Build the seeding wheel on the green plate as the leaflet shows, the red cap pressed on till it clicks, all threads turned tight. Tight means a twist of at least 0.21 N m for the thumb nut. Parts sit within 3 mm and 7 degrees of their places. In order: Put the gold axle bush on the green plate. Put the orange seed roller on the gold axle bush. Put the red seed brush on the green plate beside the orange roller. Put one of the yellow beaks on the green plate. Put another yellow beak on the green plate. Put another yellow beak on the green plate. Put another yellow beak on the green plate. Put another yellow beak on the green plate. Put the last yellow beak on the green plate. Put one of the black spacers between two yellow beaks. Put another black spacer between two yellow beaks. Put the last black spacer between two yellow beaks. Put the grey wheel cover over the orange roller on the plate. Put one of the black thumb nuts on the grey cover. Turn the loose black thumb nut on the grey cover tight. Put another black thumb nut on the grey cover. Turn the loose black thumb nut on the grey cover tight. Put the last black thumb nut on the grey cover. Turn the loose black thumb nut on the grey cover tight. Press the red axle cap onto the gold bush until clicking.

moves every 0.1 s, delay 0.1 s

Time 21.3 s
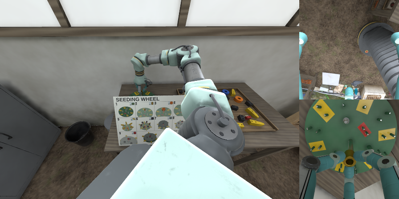C546 R482629392502600500407501462017t500484646i515509646m485508646e543551362 L379560265500600500563500577142t500582647i571459647m429459647e380518196 E450546

R500510496
R500518497
R500525498
R501532498
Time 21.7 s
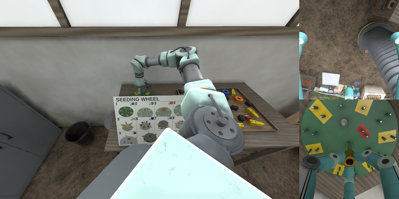C546 R482634392502600499407502463017t500484646i515509646m485508646e542554362 L379560265500600500563500577142t500582647i571459647m429459647e380518196 E450546

R500534499
R500531499
R500526498
R500516498
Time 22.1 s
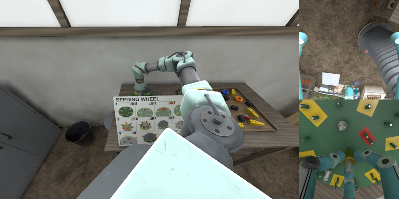C546 R482645392502600499407502463017t500484646i515508646m485508646e540559362 L379560265500600500563500577142t500582647i571459647m429459647e380518196 E450546

hold
hold
hold
Rt500503499i496499499m504498499
Rt500501500i499500500m501499500
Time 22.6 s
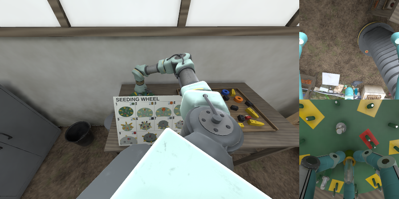C546 R482647392502600499407502463019t500483647i516509646m484508647e539560362 L379560265500600500563500577142t500582647i571459647m429459647e380518196 E450546

Rt500499500i501500500m499500500
Rt500498500i502501500m498501500
Rt500497500i503502500m497502500
R501499499
Rt500498500i501501500
Ri501501500
Rt500499500
Rt500499500
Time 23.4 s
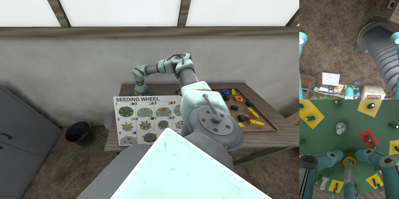C546 R483648392502600499407502463026t500479647i518511646m482510647e540560362 L379560265500600500563500577142t500582647i571459647m429459647e380518196 E450546

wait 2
R500498498
R500496498
R500486498
R500474499
R500461499e503480501
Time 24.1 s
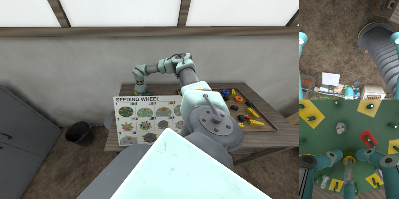C546 R482645391502600499407502462026t500479647i518511646m482510647e540559362 L379560265500600500563500577142t500582647i571459647m429459647e380518196 E450546

R500454499
R500456498
R501462498
R501475498
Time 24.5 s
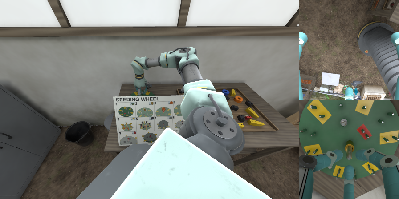C546 R482632392502600500407501463026t500479647i518511646m482510647e543552362 L379560265500600500563500577142t500582647i571459647m429459647e380518196 E450546

hold
hold
hold
hold
hold
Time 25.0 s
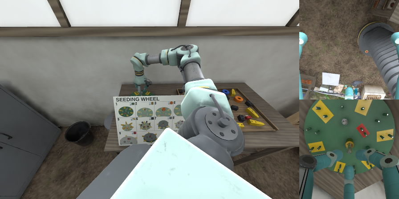C546 R483628392502600499407502463026t500479647i518511646m482510647e543551362 L379560265500600500563500577142t500582647i571459647m429459647e380518196 E450546

hold
R500497498
hold
hold
R500498498
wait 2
B498498500
B492490501
B483480502
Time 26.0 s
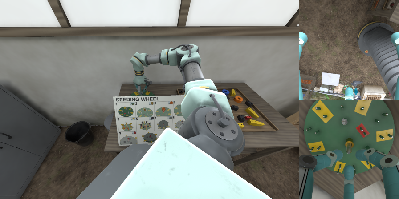C546 R483628391502600499407502463026t500479647i518511646m482510647e544551362 L379560265500600500563500577142t500582647i571459647m429459647e380518196 E450546

B474469503
B467461503
B462455504
B459453504
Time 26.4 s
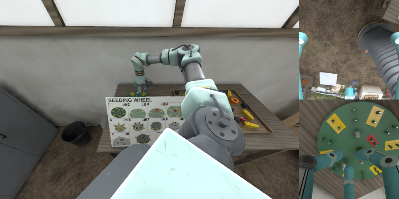C546 R484628391502600500407502463026t500479647i518511646m482510647e549551363 L381560265500600500563500577142t500582647i571459647m429459647e385517197 E450546

B460453504
B463456504
B467461504
B473469503
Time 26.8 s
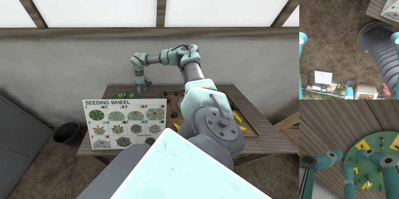C546 R482628391502600499407501462026t500479647i518511646m482510647e544551362 L379560265500600500563501577142t500582647i571459647m429459647e381518196 E450546

B482479502
B491490500
hold
hold
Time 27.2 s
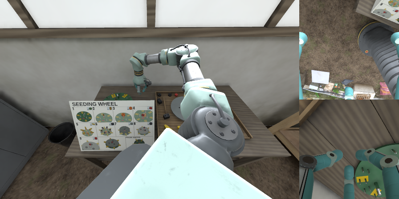C546 R481628391502600499407501462026t500479647i518511646m482510647e540551362 L378560265500600500563501577142t500582647i571459647m429459647e377518195 E450546

hold
hold
hold
hold
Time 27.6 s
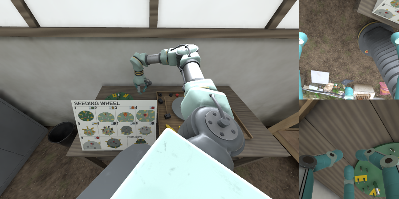C546 R483628391502600499407502463026t500479647i518511646m482510647e545551362 L379561265500600500563500577142t500582647i571459647m429459647e381518196 E450546

hold
hold
hold
hold
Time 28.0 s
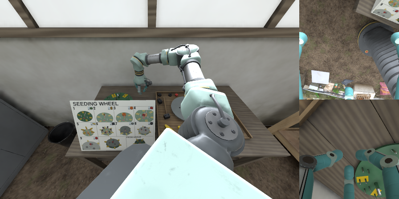C546 R482628391502600499407502462026t500479647i518511646m482510647e543551362 L379560265500600500563500577142t500582647i571459647m429459647e379518196 E450546

hold
hold
hold
R518499497t500494500i505503500m495503500
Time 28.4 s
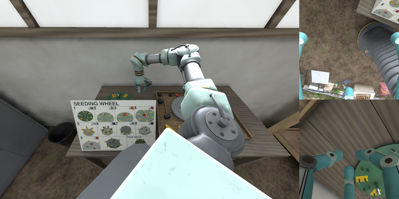C546 R483628391502600499407502463026t500479647i518511646m482510647e543551362 L379560265500600500563500577142t500582647i571459647m429459647e380518196 E450546

R536501495t500486500i512507500m488507500
R558502494t500482500i516509500m484510500
R573503493
R582503492
